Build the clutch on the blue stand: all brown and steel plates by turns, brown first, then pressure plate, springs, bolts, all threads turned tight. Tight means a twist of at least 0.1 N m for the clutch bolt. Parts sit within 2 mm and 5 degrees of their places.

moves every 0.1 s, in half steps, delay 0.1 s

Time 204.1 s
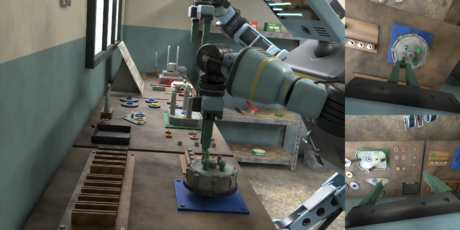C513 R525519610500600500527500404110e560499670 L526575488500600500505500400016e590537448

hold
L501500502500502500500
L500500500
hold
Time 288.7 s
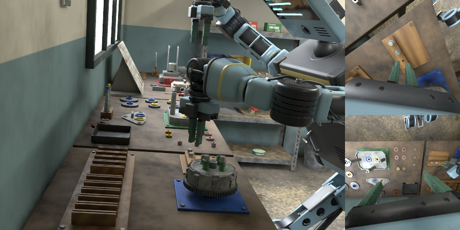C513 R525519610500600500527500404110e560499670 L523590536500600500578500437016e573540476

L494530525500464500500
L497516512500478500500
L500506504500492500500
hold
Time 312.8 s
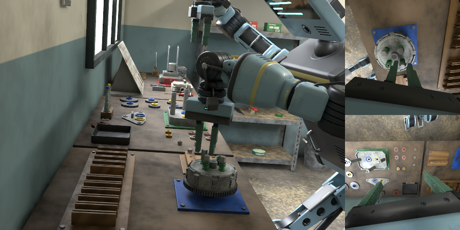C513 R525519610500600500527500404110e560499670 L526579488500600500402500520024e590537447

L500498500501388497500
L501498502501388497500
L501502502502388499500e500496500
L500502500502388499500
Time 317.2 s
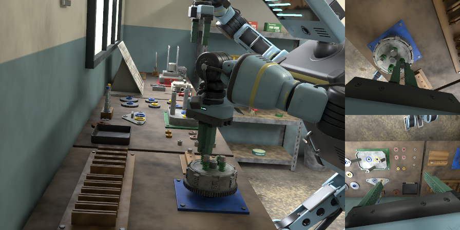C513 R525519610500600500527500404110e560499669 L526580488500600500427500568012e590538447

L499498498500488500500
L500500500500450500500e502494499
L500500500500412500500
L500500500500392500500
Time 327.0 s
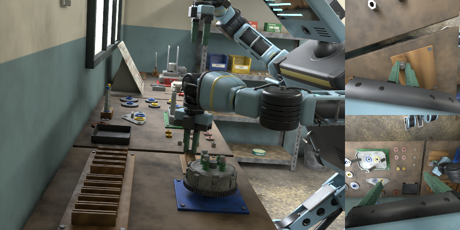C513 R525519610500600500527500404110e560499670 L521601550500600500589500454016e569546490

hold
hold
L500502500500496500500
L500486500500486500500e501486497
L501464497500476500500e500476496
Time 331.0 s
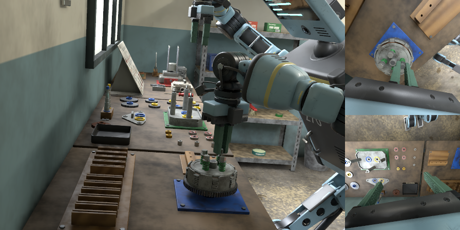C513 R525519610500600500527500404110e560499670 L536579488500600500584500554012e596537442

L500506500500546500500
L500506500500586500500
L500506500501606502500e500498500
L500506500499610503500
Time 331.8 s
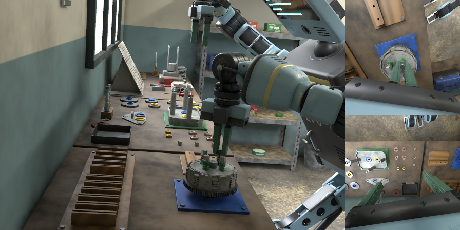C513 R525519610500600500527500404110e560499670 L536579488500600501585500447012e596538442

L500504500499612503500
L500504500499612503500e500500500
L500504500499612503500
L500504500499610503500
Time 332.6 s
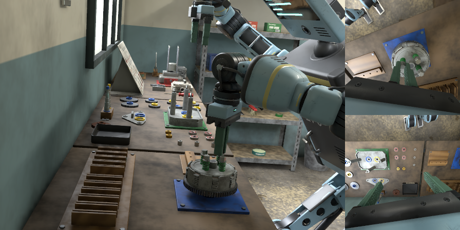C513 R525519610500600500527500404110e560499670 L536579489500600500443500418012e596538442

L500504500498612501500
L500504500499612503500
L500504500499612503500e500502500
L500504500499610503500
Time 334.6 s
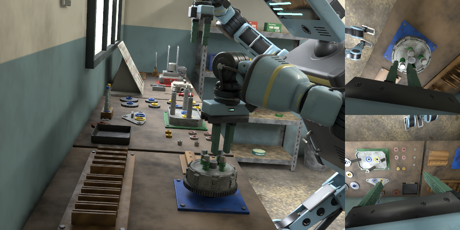C513 R525519610500600500527500404110e560499670 L536579488500600500413501451024e596539442

L500500500502388499500
L500500500502388499500
L500500500501390497500e500494500
L500500500501390497500
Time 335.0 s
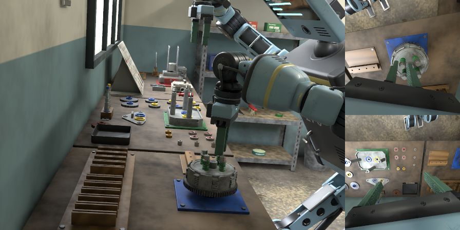C513 R525519610500600500527500404110e560499670 L536579488500600501477501403024e596538442

L500500500499388498500
L500500500501388497500
L500500500502388499500e500496500
L500500500502388499500
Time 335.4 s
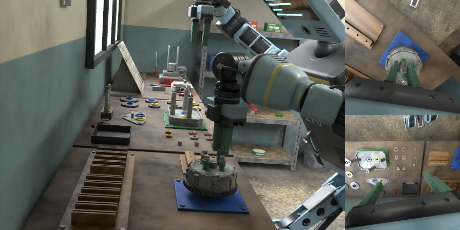C513 R525519610500600500527500404110e560499670 L536579488500600500555500417024e596537442

L500500500501388497500
L500500500501388497500
L500500500502390499500e500494500
L500500500502396499476
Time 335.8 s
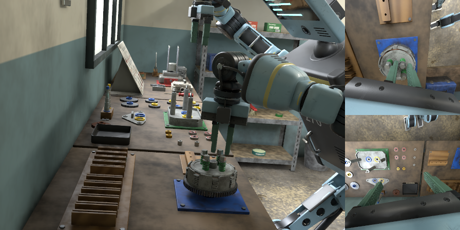C513 R525519610500600500527500404110e560499670 L536579488500600500599500484024e596537442

L500500500500430500500
L500500500499468498500
L500500500500490500500
L500500500500502500500
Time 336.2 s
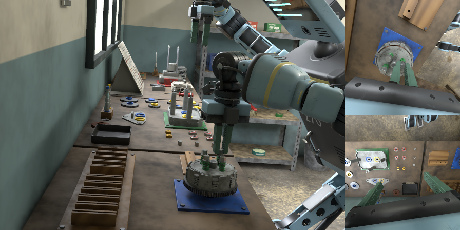C513 R525519610500600500527500404110e560499670 L536579488500600500596500527012e596537442

L500500500500544500500
L500500500498588501500e502496499
L501500502499610503500
L501500502499612503500
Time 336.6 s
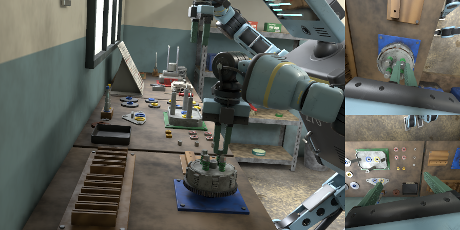C513 R525519610500600500527500404110e560499670 L536579488500600500599500485012e596536442

L501500502499614503500
L501500502499614503500e500500500
L500500500499614503500
L500500500499614503500
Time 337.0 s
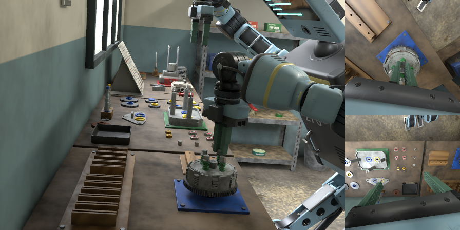C513 R525519610500600500527500404110e560499670 L536579488500600500556500417012e596537442

L500500500499614503500e498504501
L502500499499614503500
L502500499499614503500e500496500
L502500499499614503500
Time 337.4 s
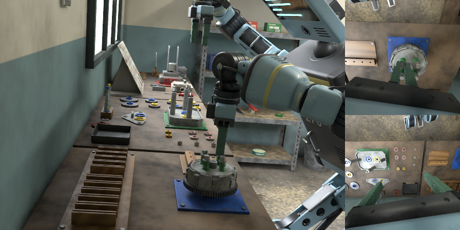C513 R525519611500600500527500404110e560499670 L536579488500600500475500403012e596538442

L502500499499612503500
L502500499498612501500
L502500499498614501500e500498500
L502500499498614501500
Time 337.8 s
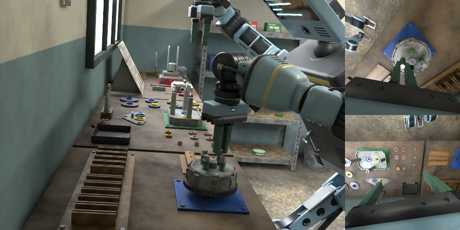C513 R525519610500600500527500404110e560499670 L536579489500600501412500453012e596538442

L502500499499614503500
L500500500499614503500e500500500
L500500500499614503500
L500500500499606503500
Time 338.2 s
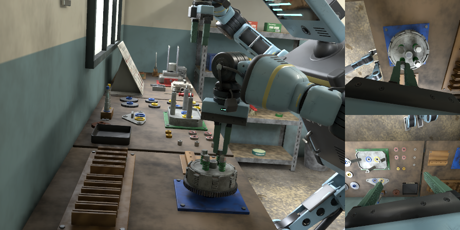C513 R525519610500600500527500404110e560499670 L536579489501600501406501535012e596538442

L500500500499566503500
L500500500499524503500
hold
hold
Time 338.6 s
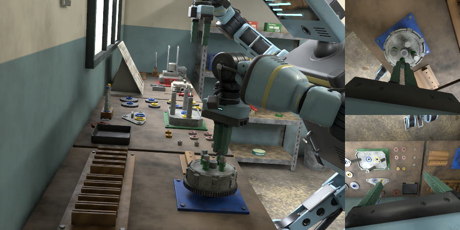C513 R525519610500600500527500404110e560499670 L536579489501600500427500569012e595539442

L500500500500498500512
L500500500500490500500
L500500500500452500500e505496496
L500500500500412500500
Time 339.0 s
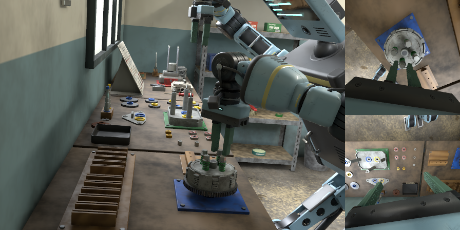C513 R525519610500600500527500404110e560499670 L536579489501600500423500563024e595539442

L500500500502392499500
L500500500502388499500e502496499
L499500498501388497500
L500498500501388497500
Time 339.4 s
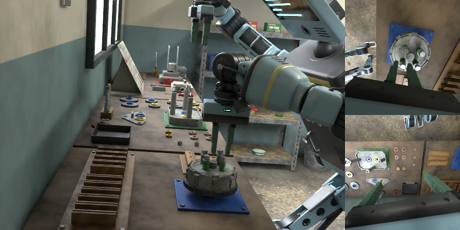C513 R525519610500600500527500404110e560499669 L536579488500600501400500490024e596539442

L500502500501388497500e500498500
L500500500499388498500
L500500500499390498500
L500500500502390499500e500494500
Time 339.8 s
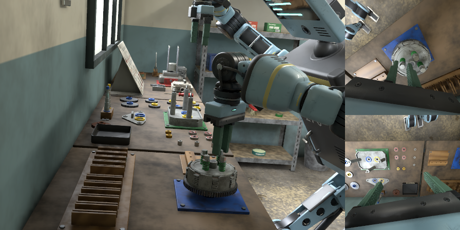C513 R525519610500600500527500404110e560499670 L536579488500600500440500420024e596538442

L500500500502388499500
L500498500502388499500
L500500500501388497500
L500500500501388497500e500496500
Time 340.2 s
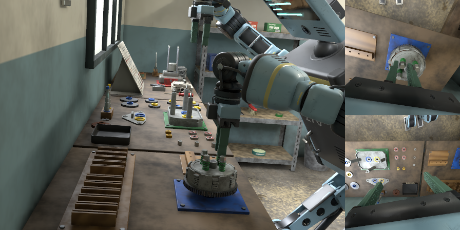C513 R525519610500600500527500404110e560499670 L536579488500600500517500401024e596537442

L500500500502388499500
L500500500502388499500
L500500500501388497500
L500500500501390497500e502492499
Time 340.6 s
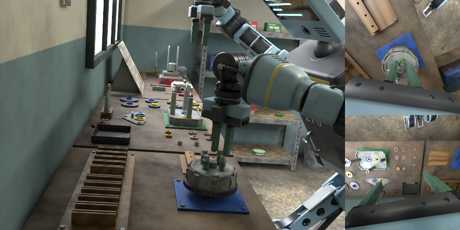C513 R525519610500600500527500404110e560499670 L536579488500600501578501438024e596537442

L500500500501390497500
L500500500500396500476
L500500500500430500500
L500500500500468500500
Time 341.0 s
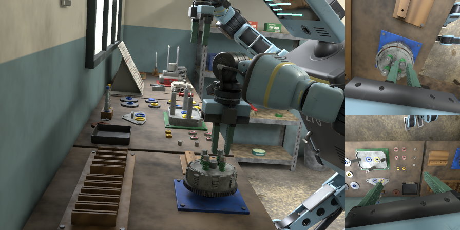C513 R525519610500600500527500404110e560499670 L536579488500600500598500519014e596536442

L500500500500488500500
L500500500500502500500
L500500500500544500500
L500500500500588500500e500498500
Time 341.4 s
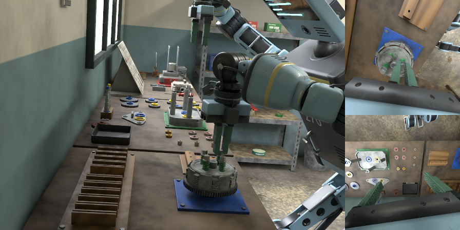C513 R525519610500600500527500404110e560499670 L536579488500600500597500523012e596537442

L500500500499610503500
L500500500499614503500
L500500500499614503500e500502500
L500500500499612503500
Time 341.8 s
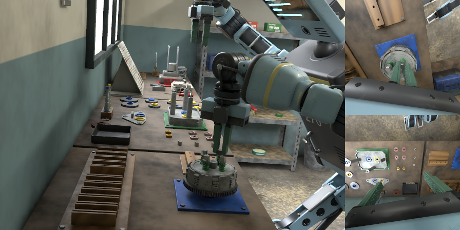C513 R525519610500600500527500404110e560499670 L536579488500600501584500446012e596537442

L500500500499612503500
L500500500499614503500e500498500
L500500500499614503500
L500500500499614503500
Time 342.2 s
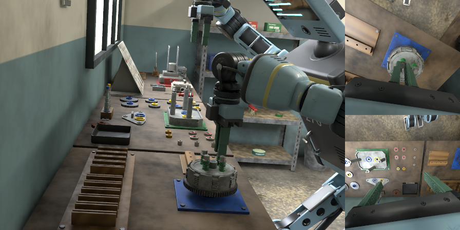C513 R525519610500600500527500404110e560499670 L536579488501600500517500401012e596537442

L500500500499614503500
L500500500499614503500e500498500
L500500500499614503500
L500500500499614503500
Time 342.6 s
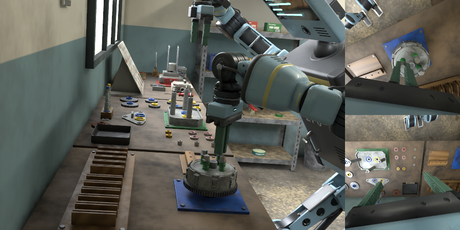C513 R525519610500600500527500404110e560499670 L536579488500600500438500422012e596538442

L500500500499614503500e500502500
L500500500499614503500
L500500500499612503500
L500500500499612503500e500498500
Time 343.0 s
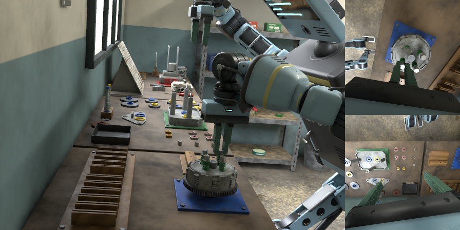C513 R525519610500600500527500404110e560499670 L536579488500600500400500494012e596538442

L500500500499614503500
L500500500499606503500
L500500500499568503500
hold
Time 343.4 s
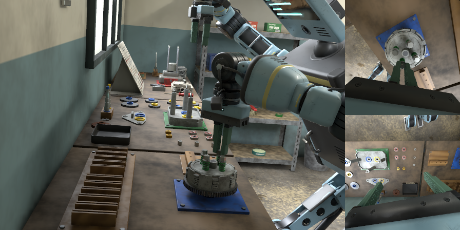C513 R525519610500600500527500404110e560499670 L536579488501600500424500565012e595539442

hold
hold
L500500500500498500512
L500500500500490500500
L500500500500452500500e505494496
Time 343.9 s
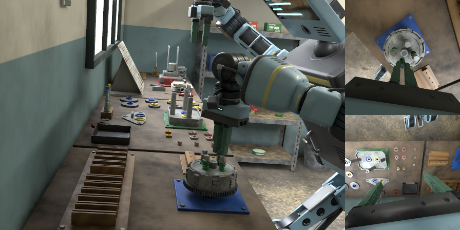C513 R525519610500600500527500404110e560499670 L536579488500600500427500569012e595539442

L500500500502412499500
L500500500502392499500
L500500500501388497500
L500500500501388497500e502492499
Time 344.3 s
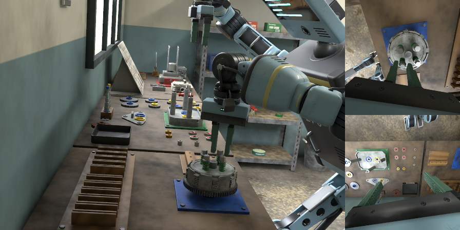C513 R525519610500600500527500404110e560500669 L536579488500600501402500521024e596539442

L500500500501388497500
L500500500499388498500
L500500500499388498500
L500500500502390499500
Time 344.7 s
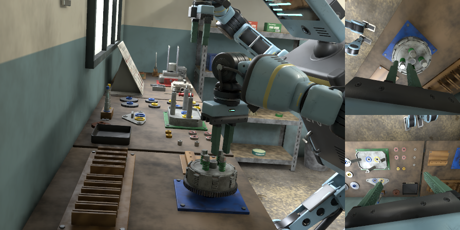C513 R525519610500600500527500404110e560499670 L536579488500600500418501442024e596538442

L500500500502390499500e505496496
L500500500501388497500
L500498500501388497500
L500500500502388499500
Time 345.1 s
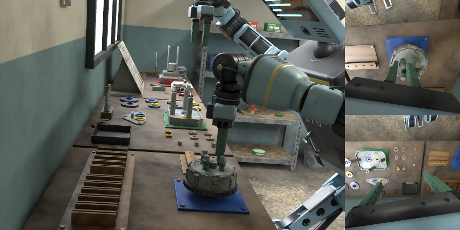C513 R525519610500600500527500404110e560500669 L536579488500600500487500401024e596538442

L500502500502388499500e502496499
L500500500501388497500
L500498500501388497500
L500502500501388497500e500496500
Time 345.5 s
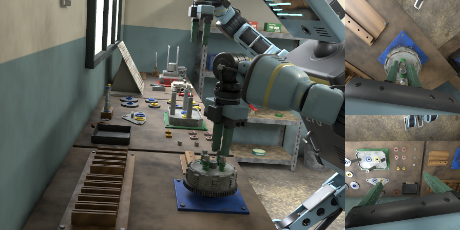C513 R525519610500600500527500404110e560499670 L536579488500600501564500423024e596537442

L500500500500390500500
L500500500500388500500
L500500500502396499476
L500500500501430497500
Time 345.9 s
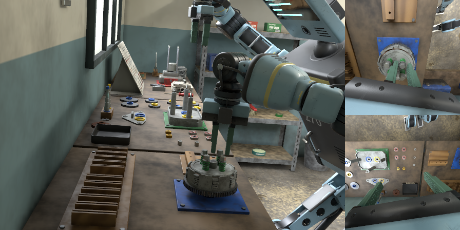C513 R525519610500600500527500404110e560499670 L536579488500600500600500494024e596537442

L500500500502468499500
L500500500500490500500
L500500500500502500500
L500500500500544500500e500496500
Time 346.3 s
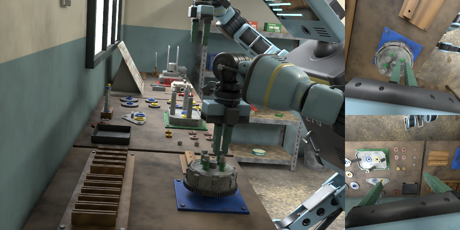C513 R525519610500600500527500404110e560499670 L536579488500600500596500527012e596537442

L500500500498588501500
L500500500499610503500e500498500
L500500500499612503500
L500500500499612503500
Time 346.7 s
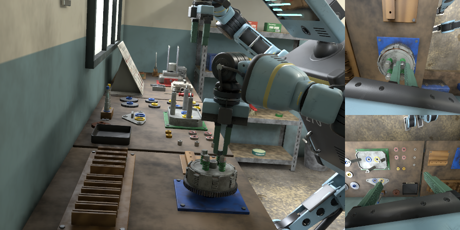C513 R525519610500600500527500404110e560499670 L536579488500600500597500475012e596537442

L500500500499614503500e500500500
L501500502499614503500
L500500500499614503500
L500500500499614503500e500500500
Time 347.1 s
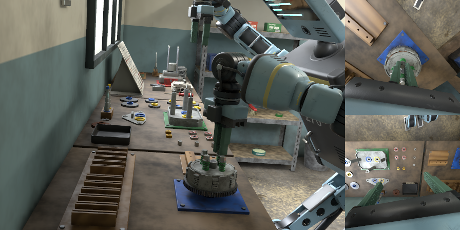C513 R525519610500600500527500404110e560499670 L536579488500600500547500412012e596537442

L500500500499614503500
L502500499499614503500
L502500499499614503500
L502500499499614503500e500496500
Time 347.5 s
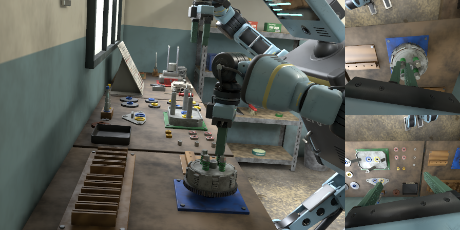C513 R525519610500600500527500404110e560499670 L536579488500600500465500406012e596538442

L500500500498612501500
L500500500498612501500
L500500500499614503500
L502500499499614503500e500498500
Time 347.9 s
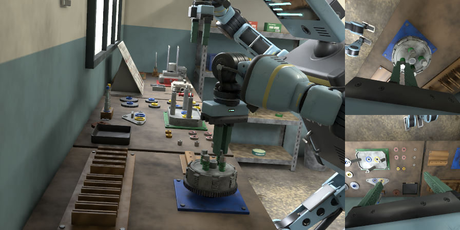C513 R525519610500600500527500404110e560499670 L536579489500600500407501463012e596538442

L500500500499614503500
L500500500499614503500
L500500500499606503500e500500500
L500500500499568503500
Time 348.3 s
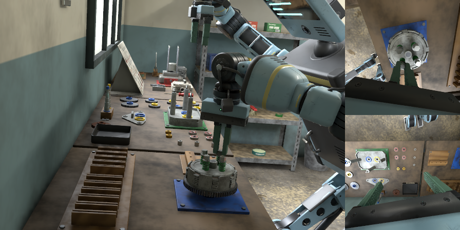C513 R525519610500600500527500404110e560499670 L536579489501600500410501544012e595539442

hold
hold
hold
L500500500501498502512
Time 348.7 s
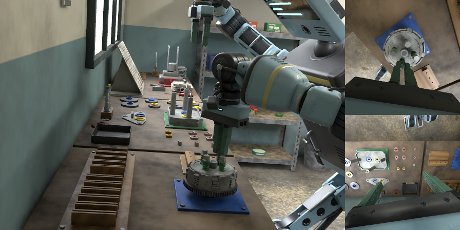C513 R525519610500600500527500404110e560499670 L536579489501600500427500569012e596539442

L500500500500490500500
L500500500500452500500
L500500500500412500500
L500500500502392499500e500496500
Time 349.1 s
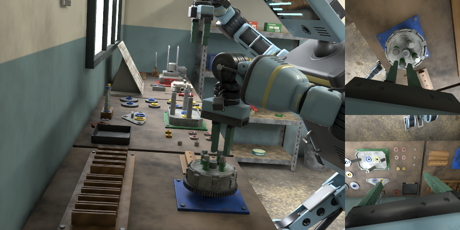C513 R525519610500600500527500404110e560499670 L536579489500600500413500549024e596539442

L500500500502388499500
L500500500501388497500
L500502500501388497500e498498501
L500500500501388497500
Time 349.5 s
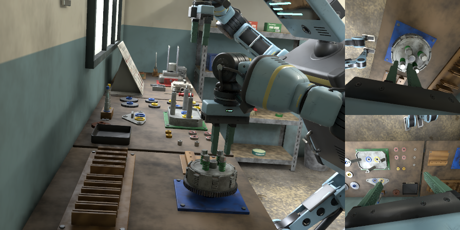C513 R525519610500600500527500404110e560499670 L536579489500600500405500470024e596539442

L500498500502388499500
L500498500502388499500e502492499
L500500500501390497500
L500500500501390497500
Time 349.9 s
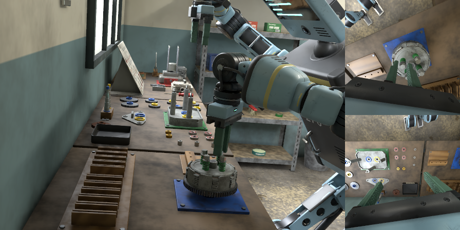C513 R525519610500600500527500404110e560499670 L536579488500600501457500410024e596538442

L500502500501388497500
L499500498501388497500
L500500500502388499500e500492500
L500500500500388500500
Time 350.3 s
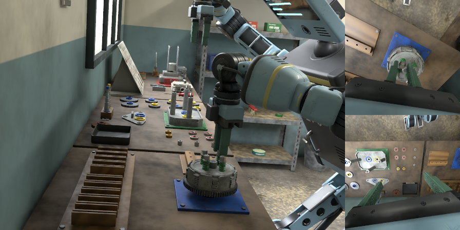C513 R525519610500600500527500404110e560499670 L536579488500600501537501407024e596538442

L500498500499388498500
L500500500501388497500
L500502500502388499500e500496500
L500500500502390499500
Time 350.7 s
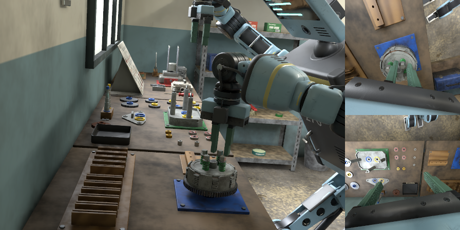C513 R525519610500600500527500404110e560499670 L536579489500600500589500455024e596537442

L500500500502396499476
L500500500502430499500
L500500500500468500500
L500500500500490500500
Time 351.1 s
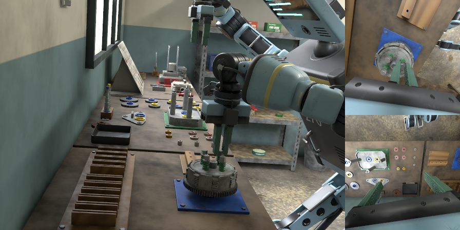C513 R525519610500600500527500404110e560499670 L536579488500600501597500525012e596537442

L500500500500502500500
L500500500500544500500
L500500500498588501500e500496500
L500500500498610501500
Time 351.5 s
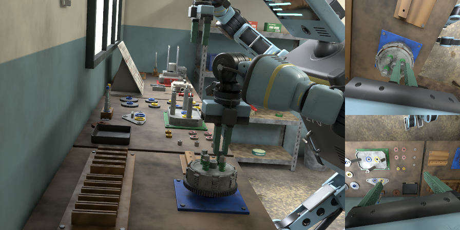C513 R525519610500600500527500404110e560499670 L536579488500600501600500506012e596537442

L500500500499612503500
L500500500499614503500e500502500
L500500500499614503500
L500500500499614503500
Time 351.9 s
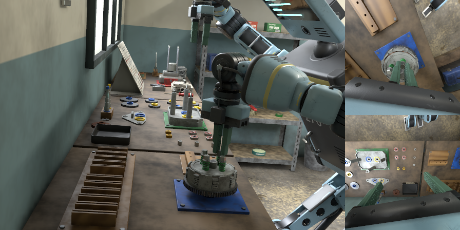C513 R525519610500600500527500404110e560499670 L536579488501600501571500430012e596537442

L500500500499614503500e500500500
L500500500499614503500
L500500500499612503500
L500500500499612503500e500498500
